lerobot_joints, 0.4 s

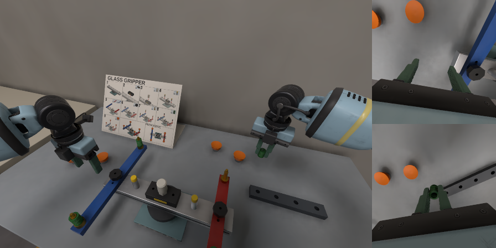R joints 109 45 -85 90 -93 91 -102, 552 -271 133, 1 0 -100, -55 -83 0, 19. L joints 110 57 -88 102 89 -90 27, 496 320 127, -1 0 -100, -31 -95 1, 69. Torso joints 435. Base. Camera 185 0 539, 79 0 -61, 0 -100 0
{"right_j1.pos": 109.3, "right_j2.pos": 45.0, "right_j3.pos": -85.5, "right_j4.pos": 89.7, "right_j5.pos": -93.1, "right_j6.pos": 91.3, "right_j7.pos": -101.7, "right_grip.pos": 18, "left_j1.pos": 110.2, "left_j2.pos": 57.5, "left_j3.pos": -88.2, "left_j4.pos": 102.4, "left_j5.pos": 88.7, "left_j6.pos": -89.7, "left_j7.pos": 26.5, "left_grip.pos": 63, "t1.pos": 435.0, "forward.pos": 0.0, "left.pos": 0.0, "turn_left.pos": 0.0}

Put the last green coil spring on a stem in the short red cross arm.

{"right_j1.pos": 112.9, "right_j2.pos": 39.9, "right_j3.pos": -83.5, "right_j4.pos": 100.0, "right_j5.pos": -89.2, "right_j6.pos": 96.2, "right_j7.pos": -93.7, "right_grip.pos": 0, "left_j1.pos": 108.3, "left_j2.pos": 47.5, "left_j3.pos": -90.6, "left_j4.pos": 77.5, "left_j5.pos": 87.6, "left_j6.pos": -85.0, "left_j7.pos": 11.8, "left_grip.pos": 63, "t1.pos": 434.6, "forward.pos": -0.1, "left.pos": 0.2, "turn_left.pos": 0.0}
